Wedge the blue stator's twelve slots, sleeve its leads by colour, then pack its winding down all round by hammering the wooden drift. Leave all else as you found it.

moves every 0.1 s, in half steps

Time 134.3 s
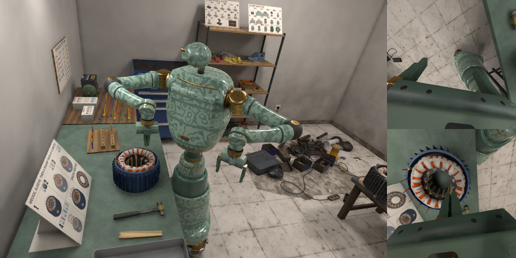C530 R457689523499600500597500525003e400627569 L561686474500600500413500549110e629630500

R500548500
R500534500
R499528502500500500500
R499514502
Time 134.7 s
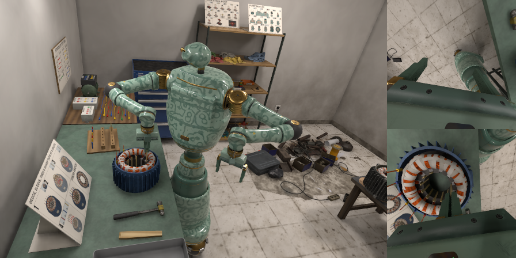C530 R457697523500600500597500525003e401633569 L561686474500600500413500549110e629630500

R499504502
hold
hold
hold
R500504500
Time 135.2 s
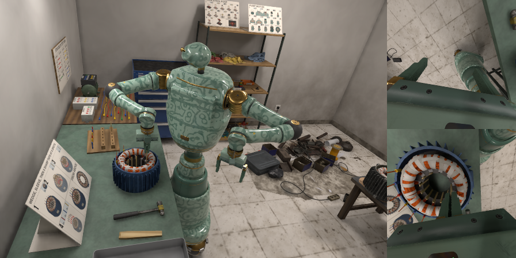C530 R457698523500600500597500525003e401634569 L561686474500600500413500549110e629630500

R498508499
R498510499
R499510502
R501512503
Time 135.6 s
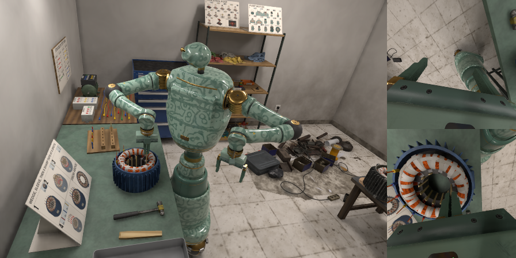C530 R457700523500600500597500525003e401635569 L561686474500600500413500549110e629630500

R502512501
R500508500
hold
hold
hold
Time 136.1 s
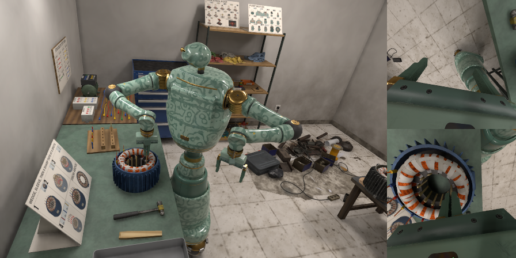C530 R457702523500600500597500525003e401637569 L561686474500600500413500549110e629630500

R499528502498500499500
R499556502496500498500
R501566503
R499556502
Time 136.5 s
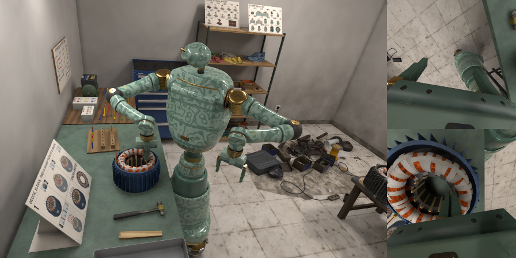C530 R457711523501600498597500525004e402643571 L561686474500600500413500549110e629630500

R499534502
hold
hold
R499500502
R499500502499498502510
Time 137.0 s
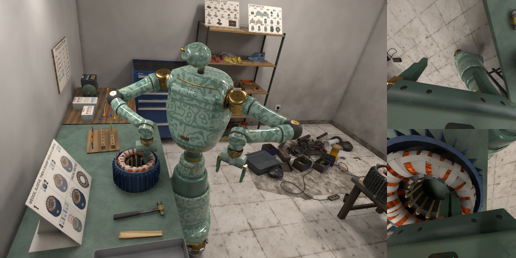C530 R457716523501600498597500525003e402646572 L561686474500600500413500549110e629630500

R499500502499498502505
R502500501
hold
hold
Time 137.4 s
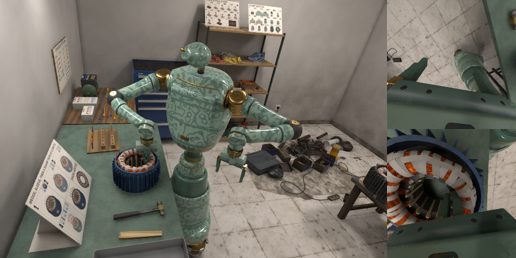C530 R457716523500600498597501526007e403646571 L561686474500600500413500549110e629630500

hold
hold
hold
R499476502
R497450501
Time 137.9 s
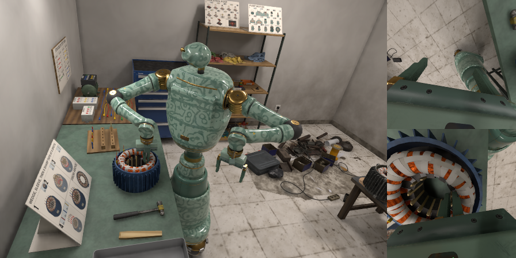C530 R457712523500600498597500526007e402645571 L561686474500600500413500549110e629630500

R495420502501502498500
R489406506501506498500
R467420525500516500500
R443446547500530500500
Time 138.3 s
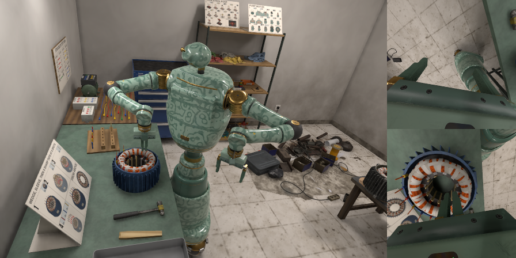C530 R451696526500600497598500517007e398633574 L561686474500600500413500549110e629630500

R423474567502550501500
R417492575503566499500
R423502578503574499500
R429504574502578501500
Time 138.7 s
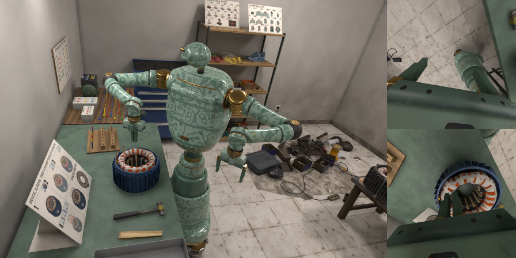C530 R435694542500600498595499470007e389629596 L561686474500600500413500549110e629630500

R432504575502580501500
R434504576502580501500
R438506578502578501500
R442508579503578499500
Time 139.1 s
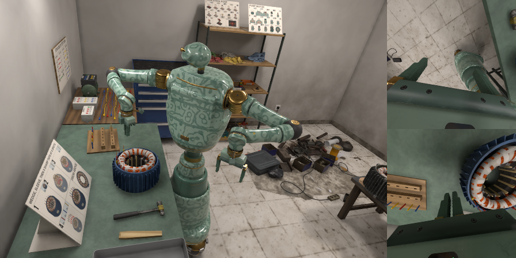C530 R421695558499600499562500422007e388627620 L561686474500600500413500549110e629630500

R445508581503578499500
R447508582502576501500
R447508582502576501500
R449510582500578500500
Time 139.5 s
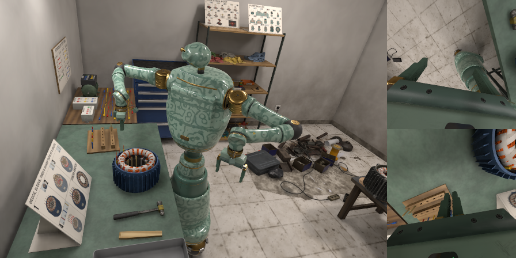C530 R409697575499600500509500400007e394625643 L561686474500600500413500549110e629630500

R449510582500578500500
R449510582501576498500e550494585
R447508582500576500500
R449510582502576501500
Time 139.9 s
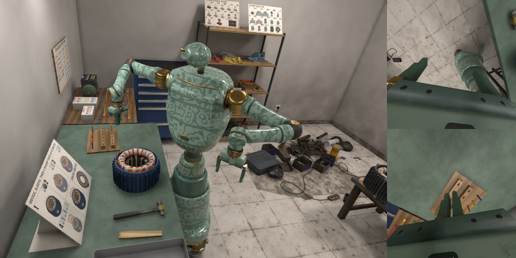C530 R397699593500600500453499412007e405623661 L561686474500600500413500549110e629630500

R449510582503576499500
R448510584500576500500e552494551
R443510591500572500500e552498546
R439514596500564500500e545498537
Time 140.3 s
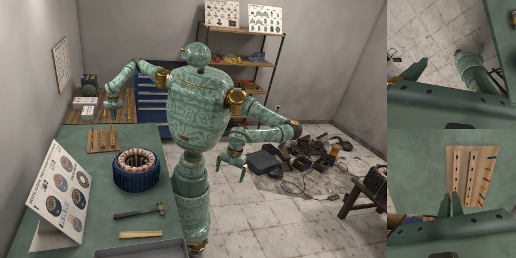C530 R385701612500600500413500450007e416622672 L561685474500600500413500549110e629630500

R443530591500546500500e533502525
R452548575502526501500e518510514
R471560546502512501500
R488562519
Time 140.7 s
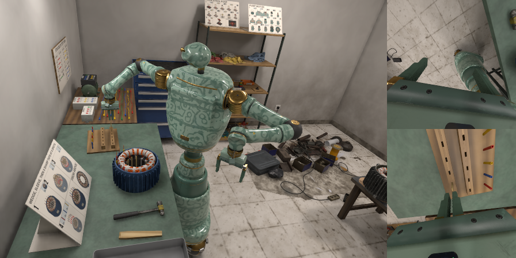C530 R377712626501600500406500467007e420623675 L561685474500600500413500549110e629630500

R496540505
hold
hold
hold
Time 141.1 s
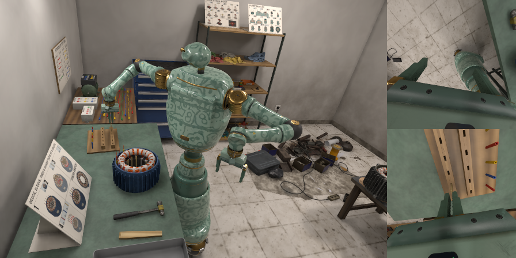C530 R377715626500600500406500467007e418624674 L561686474500600500413500549110e629630500

hold
hold
R500510500500498500507
R501520498501498503500
R501528498
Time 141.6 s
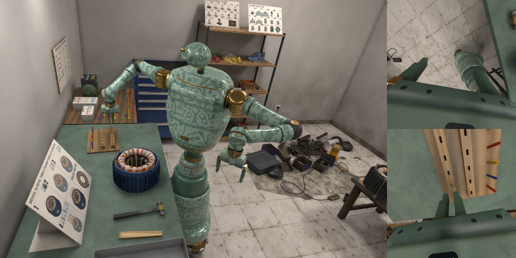C530 R377717626500600500406500466014e417625673 L561686474500600500413500549110e629630500

R501528498
R500518500
hold
hold
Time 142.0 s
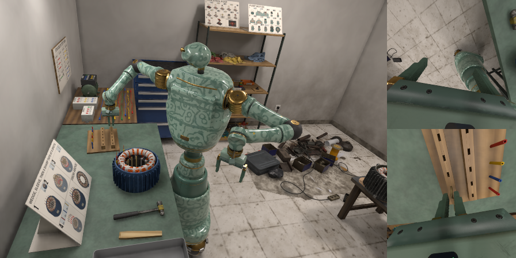C530 R377722626499600501406499466014e416625672 L561686474500600500413500549110e629630500

hold
R500498500500500500487
hold
R500500500
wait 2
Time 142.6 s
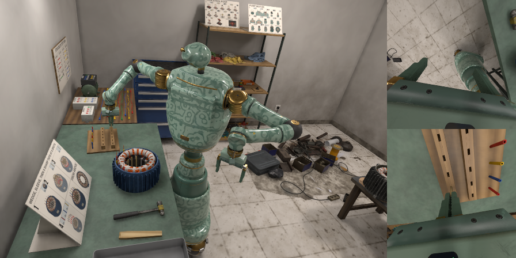C530 R377722626499600501406499466003e416625672 L561686474500600500413500549110e629630500

hold
R500488500e507504505
R500474500e513502510
R500460500
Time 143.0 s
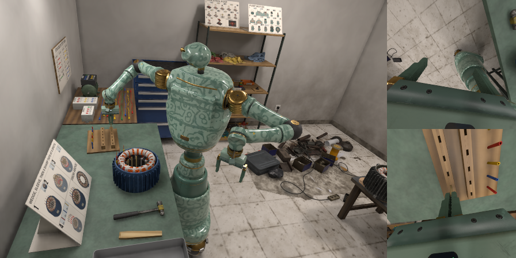C530 R377718626499600501406499466003e417625673 L561686474500600500413500549110e629630500

R503446499
R506426492500496500500e521482516
R516412479501490498500e517482512
R532418451501470498500e502484501
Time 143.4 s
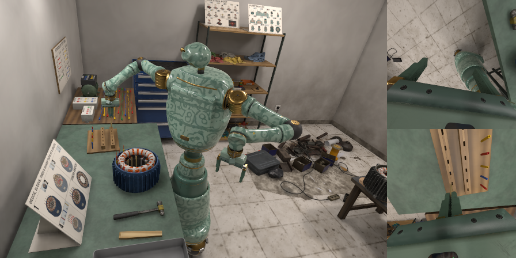C530 R379702622499600501408499460003e421622676 L561685474500600500413500549110e629630500

R548434425501450498500e486490492
R552456416500436500500e472498479
R550470419500428500500e465502474
R547478427501424498500e460504467
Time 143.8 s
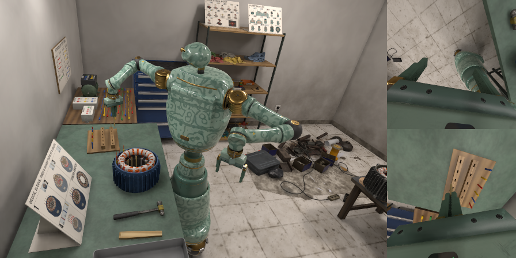C530 R390693605498600501438500422003e416621672 L561686474500600500413500549110e629630500

R546478429499422497500e459504465
R545480430498422499500e458506460
R545480432498424499500e458508456
R543478431500424500500e454510450
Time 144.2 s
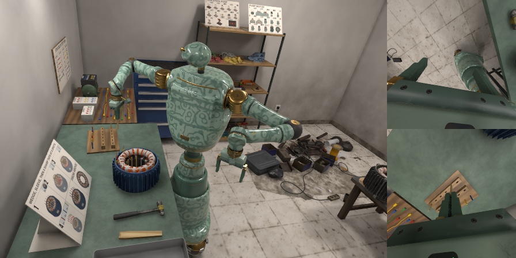C530 R398689592499600500483500401003e407622664 L561686474500600500413500549110e629630500

R543478431500424500500
R543478431500424500500
R545480432501424498500
R543480431500424500500
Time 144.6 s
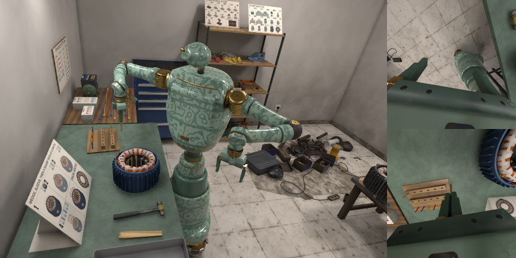C530 R409684575499600500546501411003e397623649 L561685474500600500413500549110e629630500

R543480431498424499500
R543478431498424499500
R545478432500426500500
R547480433500426500500e477496407
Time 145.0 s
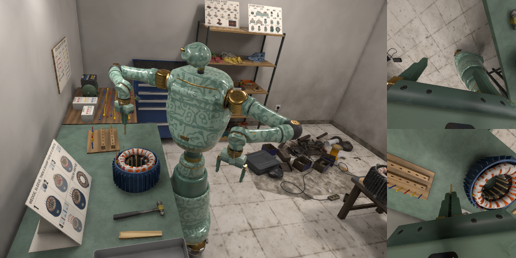C530 R419680560499600500587501450003e390624630 L561686474500600500413500549110e629630500

R548482434500424500500e483492408
R549484436498424499500e492494407
R553488438498424499500
R557490440500424500500
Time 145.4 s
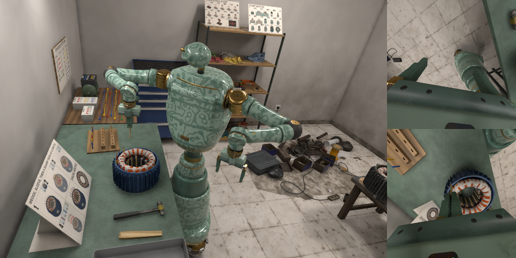C530 R430676547499600500600501506003e387623609 L561686474500600500413500549110e629630500

R560494441500424500500
R569496441500424500500
R576502441498428499500
R577518444499440497500
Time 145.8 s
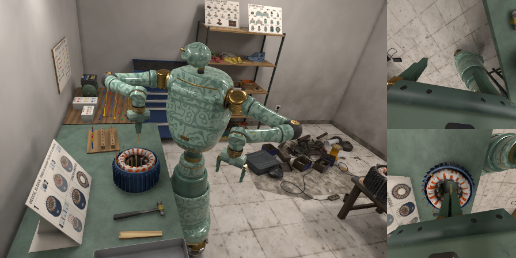C530 R445677534499600500582501557003e392625587 L561686474500600500413500549110e629630500

R570540450498456499500
R546566470498474499500
R520582489498488499500
R504570502
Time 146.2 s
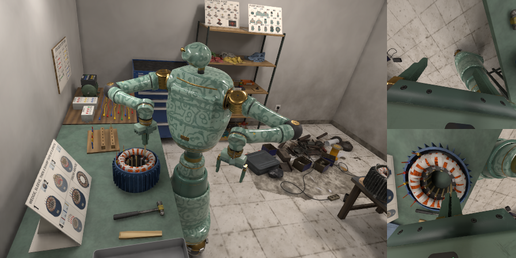C530 R454689528500600500571500571003e398636575 L561686474500600500413500549110e629630500

R500548504
R499534502
R501526503
R501514503
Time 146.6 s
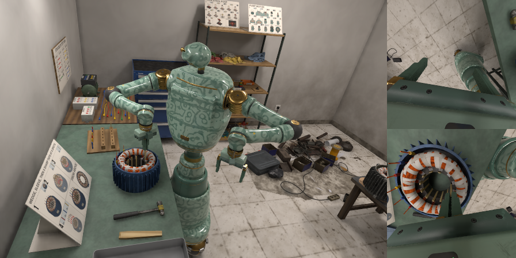C530 R454697528500600499571501570003e398642576 L561686474500600500413500549110e629630500

R499506502
hold
hold
hold
R497502503
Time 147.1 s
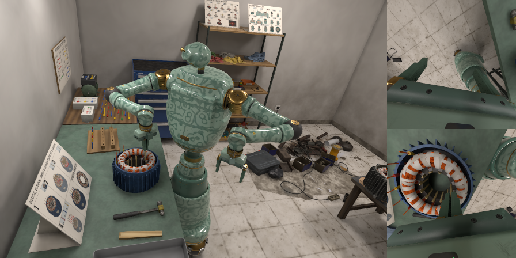C530 R454698528500600499571501570003e398643577 L561686474500600500413500549110e629630500

R494504504
R497506503
R500506500
R500506500
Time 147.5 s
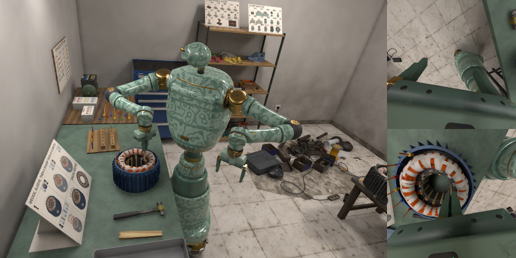C530 R453699529500600499571501570003e398643578 L561686474500600500413500549110e629630500

R500508500
R501512503
R501514503
hold
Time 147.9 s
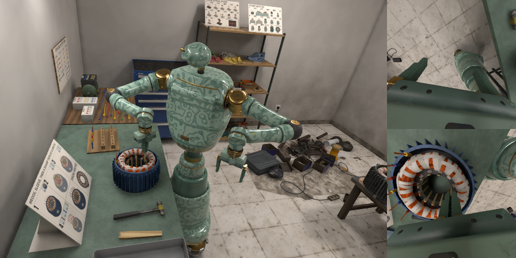C530 R453702529500600499571501570003e399645578 L561686474500600500413500549110e629630500

R500502500
R500500500
hold
R500504500
R500528500502500501500
